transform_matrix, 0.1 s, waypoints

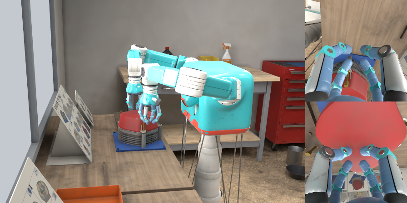R 399 -55 1003, -1 1 -100, 77 64 0, 24, tips 0 -19 123, 19 0 123, 0 18 123, -19 0 123. L 366 205 1017, -1 1 -100, 54 84 0, 25, tips 0 19 123, 19 0 123, 0 -19 123, -19 0 123. Base. Camera 600 1528 1469, -18 -95 -26, -98 17 3
right matrix: -0.640 0.769 -0.009 0.399 0.768 0.640 0.011 -0.055 0.014 0.001 -1.000 1.003; gripper: 0.024; thumb: 0.000 -0.019 0.123; index: 0.019 0.000 0.123; middle: 0.000 0.018 0.123; ring: -0.019 0.000 0.123
left matrix: -0.845 0.535 -0.005 0.366 0.535 0.845 0.006 0.205 0.008 0.002 -1.000 1.017; gripper: 0.025; thumb: 0.000 0.019 0.123; index: 0.019 0.000 0.123; middle: 0.000 -0.019 0.123; ring: -0.019 0.000 0.123
base: 0.000 0.000 0.000

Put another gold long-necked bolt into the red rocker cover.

right matrix: -0.729 0.685 -0.018 0.409 0.685 0.729 0.005 -0.090 0.016 -0.009 -1.000 1.001; gripper: 0.023; thumb: 0.000 -0.018 0.122; index: 0.018 0.000 0.123; ring: -0.020 0.000 0.123
left matrix: -0.843 0.537 -0.006 0.366 0.537 0.843 0.004 0.179 0.007 0.001 -1.000 1.017
